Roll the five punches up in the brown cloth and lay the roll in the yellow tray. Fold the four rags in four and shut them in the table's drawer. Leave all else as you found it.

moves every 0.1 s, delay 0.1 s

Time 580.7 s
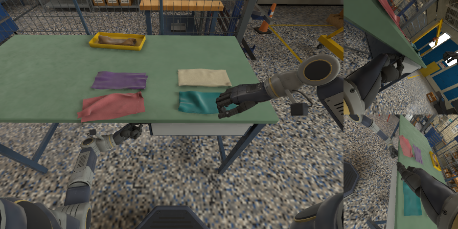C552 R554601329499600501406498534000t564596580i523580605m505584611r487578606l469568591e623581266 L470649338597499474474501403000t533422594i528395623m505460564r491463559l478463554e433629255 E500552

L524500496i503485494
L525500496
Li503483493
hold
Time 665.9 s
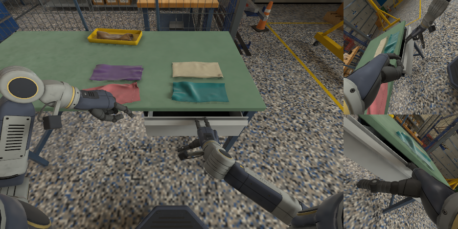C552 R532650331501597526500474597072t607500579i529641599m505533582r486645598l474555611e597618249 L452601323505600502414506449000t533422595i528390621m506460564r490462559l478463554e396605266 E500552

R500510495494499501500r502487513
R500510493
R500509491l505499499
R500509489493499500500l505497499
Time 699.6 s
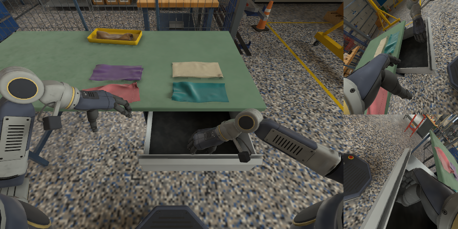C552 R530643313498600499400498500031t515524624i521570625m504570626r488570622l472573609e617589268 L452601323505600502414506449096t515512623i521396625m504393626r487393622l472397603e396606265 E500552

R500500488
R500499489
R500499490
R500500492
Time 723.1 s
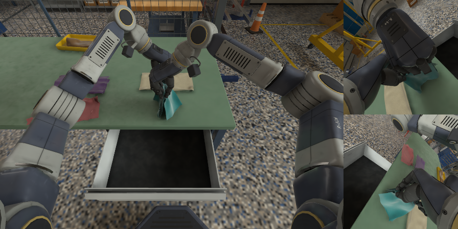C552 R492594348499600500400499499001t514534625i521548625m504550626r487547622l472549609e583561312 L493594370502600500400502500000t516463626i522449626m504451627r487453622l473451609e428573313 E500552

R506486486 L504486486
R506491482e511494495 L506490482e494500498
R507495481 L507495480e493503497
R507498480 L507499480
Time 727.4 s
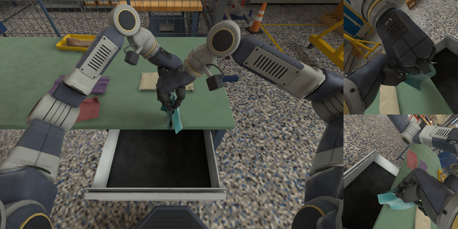C552 R500589329499600500400499499001t514534625i521549625m504550626r487547622l472549609e596559305 L500589350502600500400502500000t516463626i522449626m504451627r487453622l473451609e424578310 E500552

R506500489 L506500488
R508500484 L508501484
R510500482 L509501482e499501499
R511501479 L511501479
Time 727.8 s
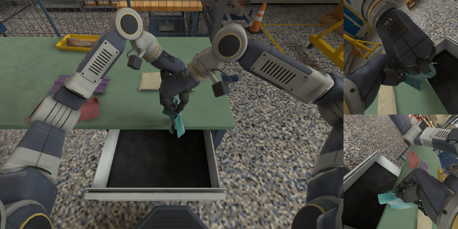C552 R504590322498600500400498499001t514534625i521549625m504550626r487547622l472549609e600560302 L504590343502600500400502500000t516463626i522449626m504451627r487453622l473451609e423580310 E500552

R512502476 L512501476
R514502475 L514501474
R515502474e518502483 L514502473
R515502473 L514502473
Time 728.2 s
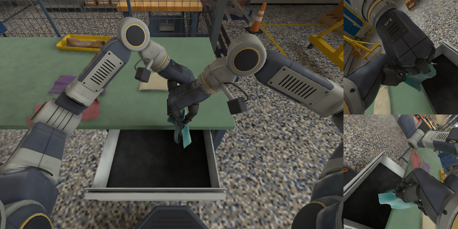C552 R509591313498600500400498499001t514534625i521549625m504550626r487547622l472549609e607562296 L509591334502600500400502500000t516463626i522449626m504451627r487453622l473451609e424582309 E500552

R515502473 L515502473
R515504474 L515504474
R516507476 L515507476
R516512479 L516513480
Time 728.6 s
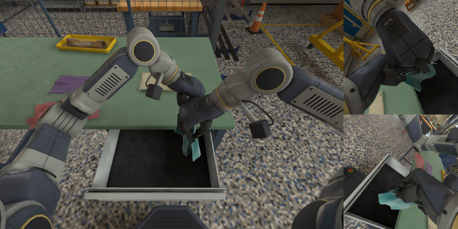C552 R517594301498600500400498499001t514534625i521549625m504550626r487547622l472549609e614565287 L517594322502600500400502500000t516463626i522449626m504451627r487453622l473451609e427584309 E500552

R516517483e514513474 L516518483e506509498
R515522488e512514474 L515521488e505509497
R514524492e510517474 L514524492e506510497
R513525495e508519475 L513526495e506513496
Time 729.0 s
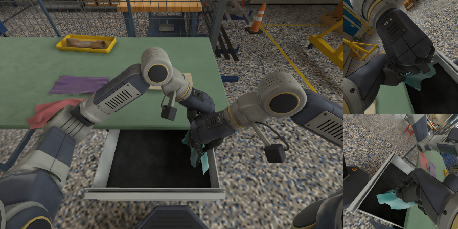C552 R523603297498600500400498499001t514534625i521549625m504550626r487547622l472549609e620572275 L523602318502600500400502500000t516463626i522449626m504451627r487453622l473451609e430589309 E500552

R513526496e506518475 L513526496
R513526496e506516474 L513526496
R512526496e504515475 L512526496
R510527496e502514477 L509527497
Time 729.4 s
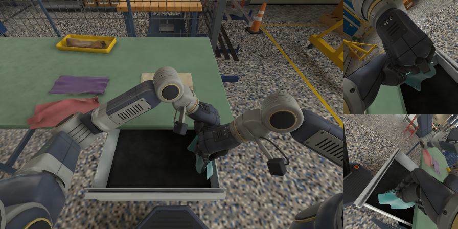C552 R529614295498600500400498499001t514534625i521549625m504550626r487547622l472549609e622579263 L529614317502600500400502500000t516463626i522449626m504451627r487453622l473451609e432594306 E500552

R508528497e500513480 L507528497
R506529498e499512483 L506528497
R504528499 L505528498
R503527499 L503528499
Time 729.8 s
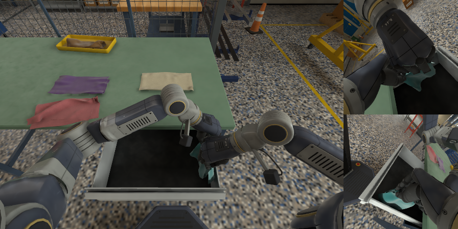C552 R532627295498600500400498499001t514534625i521549625m504550626r487547622l472549609e622585255 L532627316502600500400502500000t516463626i522449626m504451627r487453622l473451609e433600303 E500552

R502526499 L501526499
R501523499 L500523500
R500520499 L500520500
R501517499 L500517499
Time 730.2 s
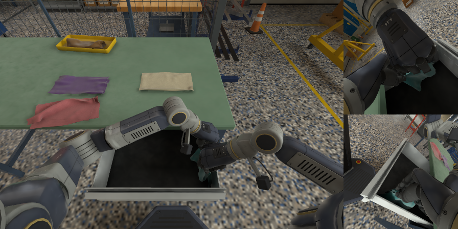C552 R533638295499600500400499499001t514534625i521549625m504550626r487547622l472549609e620589252 L533638316502600500400502500000t516463626i522449626m504451627r487453622l473451609e433605299 E500552

R501513499 L501513499
R500507499 L500507499
L499502499
hold
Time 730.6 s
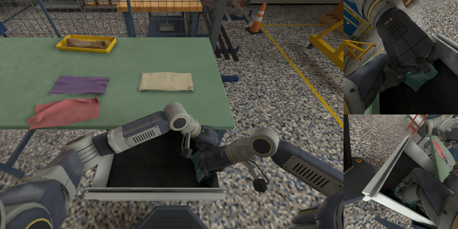C552 R533642295499600500400499499001t514534625i521549625m504550626r487547622l472549609e620591250 L533642316502600500400502500000t516463626i522449626m504451627r487453622l473451609e434607297 E500552

hold
hold
hold
hold
R499499499 L499499499
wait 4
R496501499500500499500 L496501499500500499500
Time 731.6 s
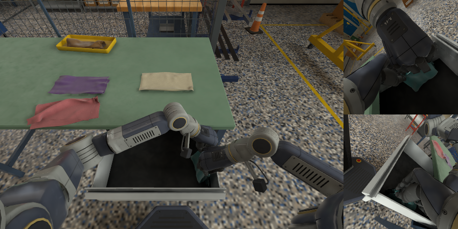C552 R533642295499600500400499499001t514534625i521549625m504550626r487547622l472549609e620591250 L533642316502600500400502500000t516463626i522449626m504451627r487453622l473451609e433607297 E500552

R493503499 L493502499500500498500
R489504499500500498500 L490504500500500498500
R488505499500501497500 L488505500500500497500
R487506499501500496500 L487506499500500497500e486507488
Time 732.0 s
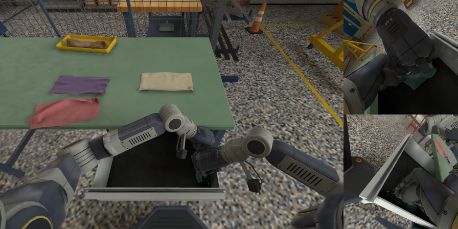C552 R529643295502600500400502500001t514534625i521549625m504550626r487547622l472549609e618592255 L529643316505600500400505500000t516463626i522449626m504451627r487453622l473451609e430609293 E500552

R486506500501500496500 L486507499500500497500e486507487
R486506500500500497500 L486507499500500497500e487508485
R486507499500500497500 L486507499500500496500e488509484
R487508499500500496500e491505520 L487507499500500496500
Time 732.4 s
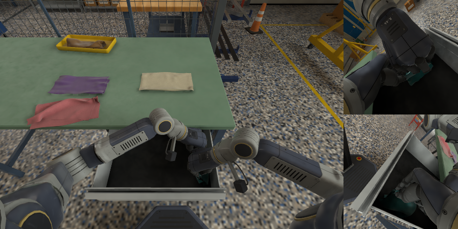C552 R524646295507600500400507499001t514534625i521549625m504550626r487547622l472549609e615595263 L524646316511599500401511500000t516463626i522449626m504451627r487453622l473451609e424613287 E500552

R487508499500500496500 L487508499500500497500
R487508499501500497500 L487509499500500497500
R487508499501500497500 L487509499500500497500
R487508499500500497500 L487508500500500497500
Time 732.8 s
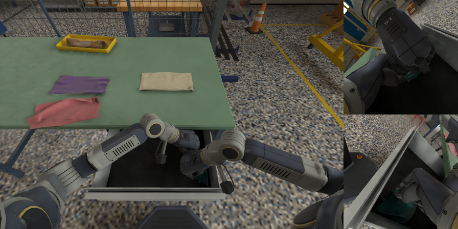C552 R519650295512599500401512500001t514534625i521549625m504550626r487547622l472549609e610598271 L519650316516599500401516500000t516463626i522449626m504451627r487453622l473451609e420616279 E500552

R487508499500500497500 L487508499500500497500
R488509499500500497500 L487509499500500497500
R487508499500500497500 L487509499500500497500
R488508499501500497500 L488508500500500497500
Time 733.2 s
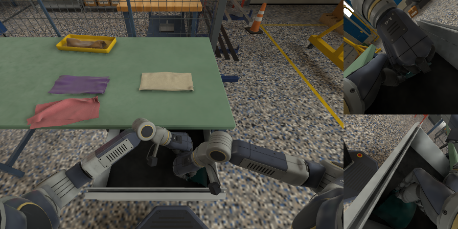C552 R513654295518598500402518500001t514534625i521549625m504550626r487547622l472549609e604601276 L513654316521598500402521500000t516463626i522449626m504451627r487453622l473451609e418619271 E500552

R489507499501500497500 L489507500500500497500
R492506499500500498500 L491506499500500498500
R494504499500500498500 L494505499500500499500
R496502499 L497502499
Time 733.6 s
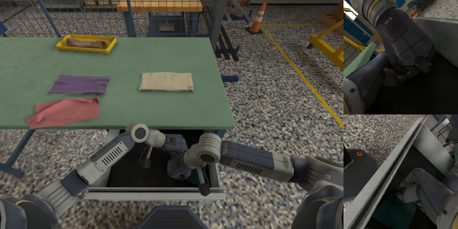C552 R509657295521598500402521500001t514534625i521549625m504550626r487547622l472549609e600604280 L510657316524597500403524500000t516463626i522449626m504451627r487453622l473451609e417621266 E500552

hold
hold
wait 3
R501500499
hold
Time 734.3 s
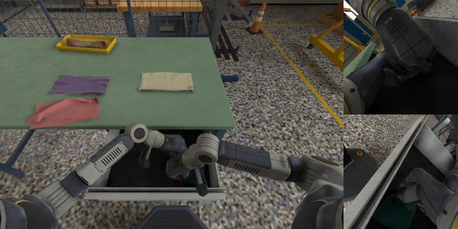C552 R509657295521598500402521500001t514534625i521549625m504550626r487547622l472549609e599604280 L509657316524597500403524500000t516463626i522449626m504451627r487453622l473451609e417621266 E500552

L499500499500500499500
hold
hold
Le496496505
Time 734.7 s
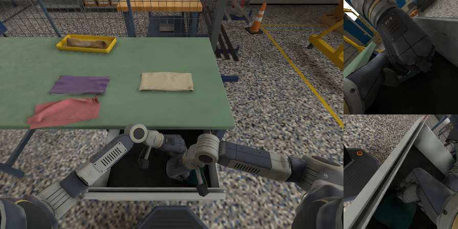C552 R510657295521598500402521500001t514534625i521549625m504550626r487547622l472549609e599604280 L509657316525597500403525500000t516463626i522449626m504451627r487453622l473451609e417621266 E500552

Le488488513
L500499500i498508497e481481521
Le480476525
Le482474525
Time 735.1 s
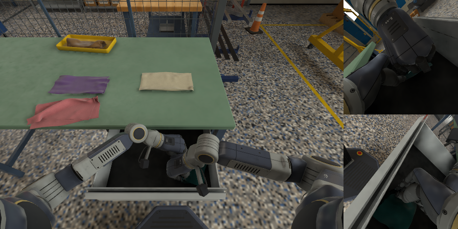C552 R510657295521598500402521500001t514534625i521549625m504550626r487547622l472549609e599604280 L509657316524597500403524500000t515463626i521450626m504451627r487453622l473451609e410614274 E500552

Le485472525
Le487471525
Le490471525
Le494471524
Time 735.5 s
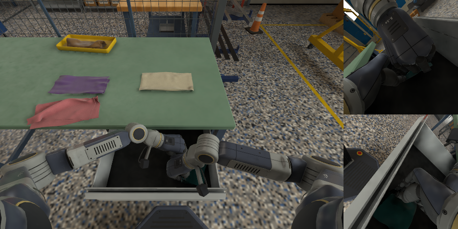C552 R510657295521598500402521500001t514534625i521549625m504550626r487547622l472549609e599604280 L509657316525597500403525500000t515463626i521450626m504452627r487453622l473451609e404601284 E500552

Le497476519
hold
hold
hold
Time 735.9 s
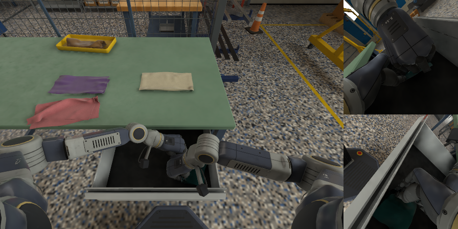C552 R510657295521598500402521500001t514534625i521549625m504550626r487547622l472549609e599604280 L509657316525597500403525500000t515463626i521450626m504452627r487453622l473451609e403594289 E500552

R497502499 L497502499
R493504499500500499500 L494504499500500499500
R490506500500500498500 L490506499
R489507500 L488507500500500498500
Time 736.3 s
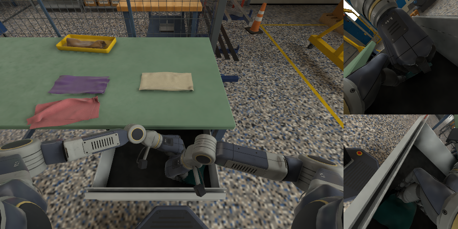C552 R507659295523597500403523500001t514534625i521549625m504550626r487547622l472549609e596605282 L506659316526597500403526500000t515463626i521450626m504452627r487453622l473451609e402597286 E500552

R488508499500500498500 L488508499
R488508499 L488508499500500498500
R488508499500500499500 L488508499
R488508499500500498500 L488508499500500498500e496506488
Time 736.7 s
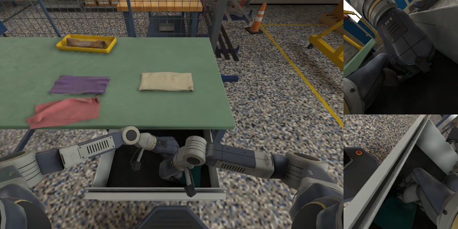C552 R501663295525597500403525499001t514534625i521549625m504550626r487547622l472549609e591608285 L501663316529596500404529500000t515463626i521450626m504452627r487453622l473451609e399601279 E500552

R487507499501500498500 L487507499
R487507499501500498500 L487507499500500498500
R487506499 L487506499
R487505499500500499500 L487505499500500499500
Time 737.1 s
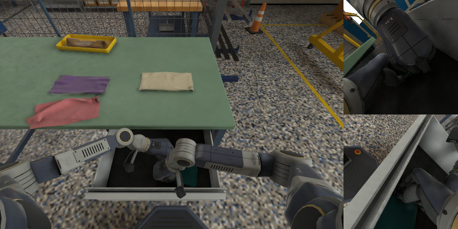C552 R496666295528596500404528500000t514534625i521549625m504550626r487547622l472549609e584610288 L495665316531595500405531500000t515463626i521450626m504452626r487453622l473451609e398603273 E500552

R489503499500500499500 L489504500500500499500
R492502499500500499500 L491503500500500499500
R496501499
hold
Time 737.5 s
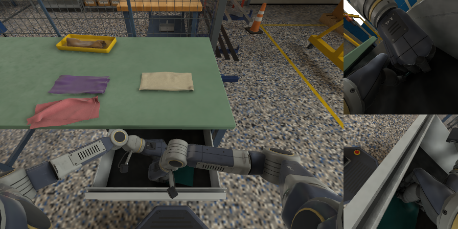C552 R493667295530596500404530499000t514534625i521549625m504550626r487547622l472549609e579610289 L492666316533594500406533500000t515464626i521450626m504452626r487453622l473451609e397604270 E500552

R500500500
hold
Ri500496498r500501500 L500500499500500500500t501485495
Rt502508497i500505501m500503499r499508501l498507501 Lt500493497i500500499m500497499r499493501l498494501
Rt501494499i500515502m500513500r499520501l498516502 Lt500508498i500486501m500484500r499480502l497482502
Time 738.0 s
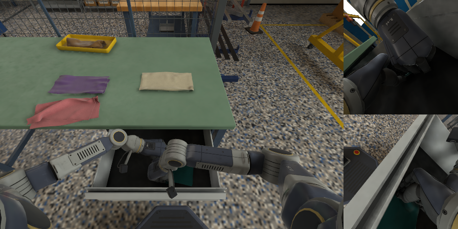C552 R493667295529596500404529499001t514534625i521549625m504551626r487549622l472550609e579611289 L492666316533594500406533500000t515464626i521449626m504451626r487452622l472450610e397604269 E500552

Rt501485499i500524501m500523500r498527500l500527500 Lt500518499i500478501m500476500r499471501l499475500
Rt501481500i500524499m500518500r500520499 Lt500520500i500477500m500481500r500482499l501481499
Rt500488500i500516499m500512499r501510499l502512499 Lm500488499r502493498
Ri500513499m500509499r502505499l501505499 L500501500t500510500m500493499r501496498l502493499
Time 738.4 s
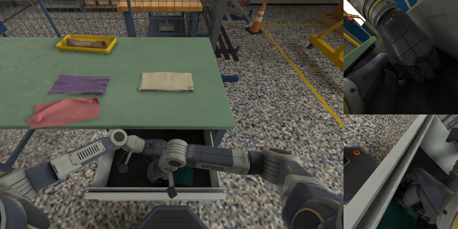C552 R492667295529596500404529499037t515518624i521570625m504571625r486574622l472576610e579611290 L492666316533594500406533500035t515477624i521426626m504428626r487427622l471426610e397604270 E500552

Ri500510499 Lt500509500
Ri500510500m500504500 Lt499509500
Ri500508501 Lt499510500l500499500
Ri500507501m500502501 Lt499510501
Lt499510501
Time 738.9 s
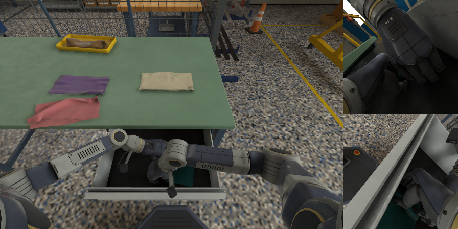C552 R492666295529596500404529499044t515517624i521576624m504576625r488577621l472578609e579610290 L493666316533594500406533500042t515481623i521424626m504424625r487423621l473421609e397604270 E500552

Ri501507501 Lt499510501
hold
Lt499510501
R500501499i500507501m500501501 L498501499
R496496499i500507502 L494497499
R491490499 L490491500t499509501
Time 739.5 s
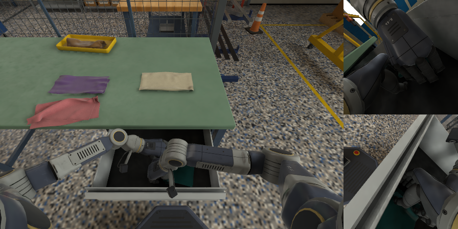C552 R491665295529596500404529499048t515517624i521582626m504578626r488577621l472578609e579610290 L491665316533595500405533500050t514488624i521424626m504424625r487423621l473421609e396604269 E500552

R491482499500500501500i500500501m500499500 L490482500500500501500t499505501e489485502
R493475499500500503500i500494499 L493475499500500503500t500495500
R497470498500500506500i500494499e504493505 L497470498500500506500t501492500
R499467498500500508500i500496499 L500466499501500508500
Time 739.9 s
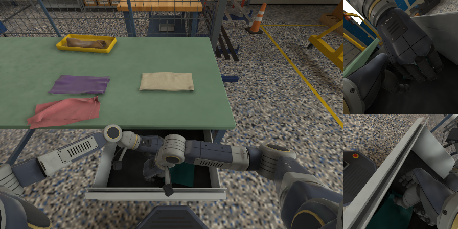C552 R489656294525597500403525499045t515517624i521578626m504577626r488577621l472578609e578608292 L488656316528596500404528500048t514487625i521424626m504424625r487423621l473421609e391595272 E500552

R500464499500500508500i500498500 L501463500500500509500
R501464499500500508500 L501463499500500508500e495461523
R501464499500500507500 L501463499500500507500e497461521
R501463499500500506500 L501463500500500506500
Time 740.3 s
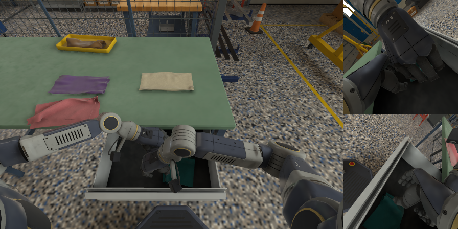C552 R488638294511599500401511499044t515517624i521576626m504577626r488577621l472578609e582606293 L488638316515599500401515500045t515484625i521424626m504424625r487423621l473421609e388578282 E500552

R502463499500500506500 L502463500500500506500
R503464500500500506500 L503463500500500506500
R503464501500500505500 L503464501500500505500e506470514
R503464503500500505500 L503464504500500505500e506469513
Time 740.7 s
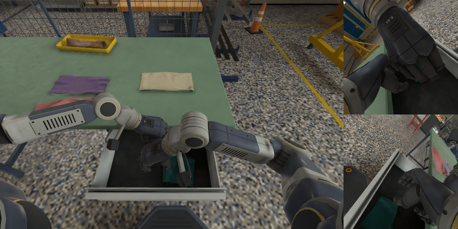C552 R489624295504600500400504499044t515517624i521576626m504577626r488577621l472578609e583603295 L488624317507600500400507500045t515484625i521424626m504424625r487423621l473421609e389565288 E500552

R502467510500500505500 L504466510500500504500e508475513
R503471517500500503500 L504471518500500503500e510483514
R503477525 L503477525e511491514
R503483531e500490507 L503483530e513496514
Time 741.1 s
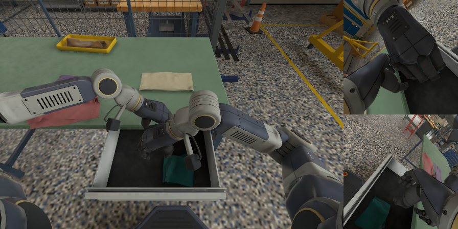C552 R489611302499600500400499499044t515517624i521576626m504577626r488577621l472578609e584597299 L489611324502600501400502500045t515484625i521424626m504424625r487423621l473421609e393556293 E500552

R502487533e500487510 L502486533e514499515
R502488533e500485512 L502488533e515499515
R502488533500500501500 L503488533
R503488531 L503488531
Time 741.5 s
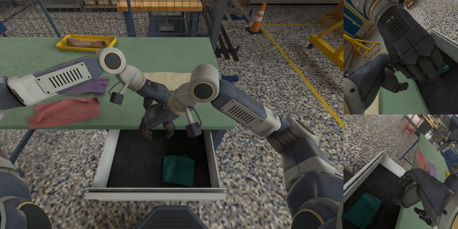C552 R490606317498600500400498499044t515517624i521576626m504577626r488577621l472578609e583591303 L490606339502600500400502500045t515484625i521424626m504424625r487423621l473421609e399555299 E500552

R503489528 L503489528
R502491524 L502490524
R501493520 L502492520e514495510
R501494516 L501494516500500501500
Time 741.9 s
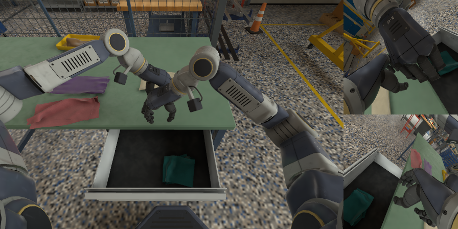C552 R491601329498600500400498499044t515517624i521576626m504577626r488577621l472578609e581587306 L491601351502600500400502500045t515484625i521424626m504424625r487423621l473421609e405554304 E500552

R501496508 L501496508
R501498502
L500500499
hold
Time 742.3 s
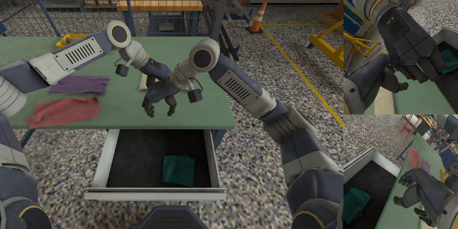C552 R491600331498600500400498499044t515517624i521576626m504577626r488577621l472578609e580586307 L491600353502600500400502500045t515484625i521424626m504424625r487423621l473421609e407553305 E500552

B501500500
B507501500
B519502500
B531502499
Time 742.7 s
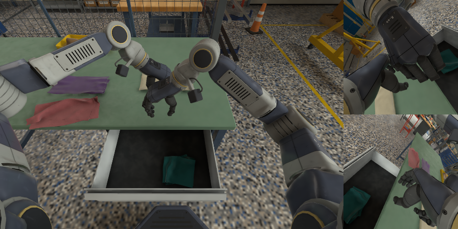C551 R491600332498600501400498499044t515517624i521576626m504577626r488577621l472578609e580586308 L491600354502600501400502500045t515484625i521424626m504424625r487423621l473421609e407553305 E500552

B539503499
B543504499
B543503499
B537503500
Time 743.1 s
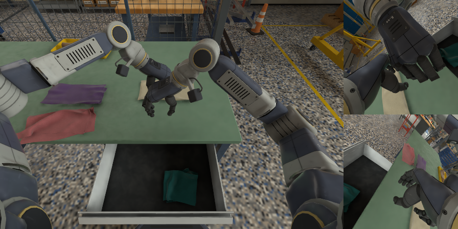C552 R491600331498600500400498499044t515517624i521576626m504577626r488577621l472578609e581586304 L491600353502600500400502500045t515484625i521424626m504424625r487423621l473421609e407553302 E500552

B526502500
B513501500
L500497495
hold
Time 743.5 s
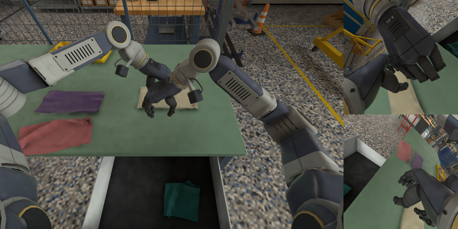C552 R491600330498600500400498499044t515517624i521576626m504577626r488577621l472578609e581586306 L491600352502600500400502500045t515484625i521424626m504424625r487423621l473421609e406553304 E500552

hold
hold
hold
hold
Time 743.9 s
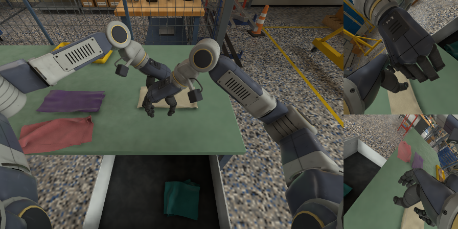C552 R491600331498600500400498499044t515517624i521576626m504577626r488577621l472578609e580586307 L491600353502600500400502500045t515484625i521424626m504424625r487423621l473421609e407553305 E500552

hold
R501499499 L501499499
R502503506 L502502506
R503506514 L503506513
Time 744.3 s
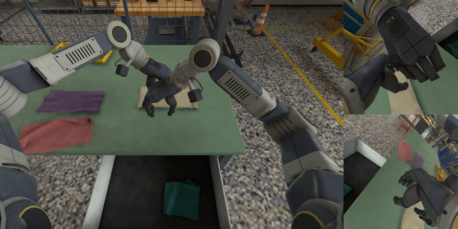C552 R492601333498600500400498499044t515517624i521576626m504577626r488577621l472578609e580586307 L491601355502600500400502500045t515484625i521424626m504424625r487423621l473421609e408554306 E500552

R504509521 L504510520
R505511525 L505511525
R506512527 L506511527e524505513
R506511527 L506511527
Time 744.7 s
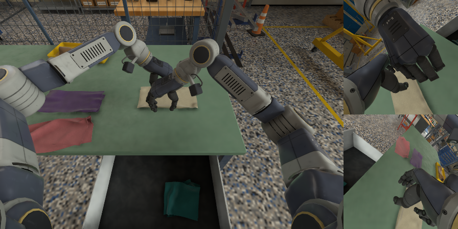C552 R494605343498600500400498499044t515517624i521576626m504577626r488577621l472578609e579586307 L493605365502600499400502500045t515484625i521424626m504424625r487423621l473421609e416557310 E500552

R506511527 L506511527
R506512527 L506512526
R506512527e492495505 L506512527
R505512526e492493506 L505513526
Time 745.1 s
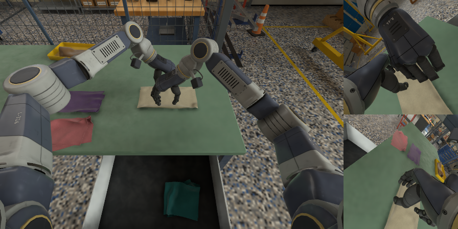C552 R496611357498600500400498499044t515517624i521576626m504577626r488577621l472578609e576585309 L496612379502600499400502500045t515484625i521424626m504424625r487423621l473421609e429560315 E500552

R505517522 L504517521
R503522515 L503521514
R501521507 L501521506
R500517501 L500517501
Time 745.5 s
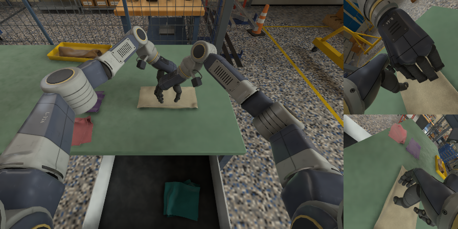C552 R497619363498600500400498499044t515517624i521576626m504577626r488577621l472578609e573586309 L497619384502600499400502500045t515484625i521424626m504424625r487423621l473421609e441564317 E500552

R500510498 L500509499
L500503498
hold
hold
